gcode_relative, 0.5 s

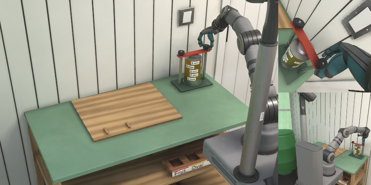R 634 -106 196, -1 -1 -100, 94 34 -1, 42, tips 12 12 105, 17 66 105, 4 66 106. Base. Camera -918 964 1096, 77 -36 -53, -42 -91 -1

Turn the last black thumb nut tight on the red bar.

G91 G1 X-0.1 Y-0.6 Z-0.2 A0.1 B-0.2 C14.6 S42.0
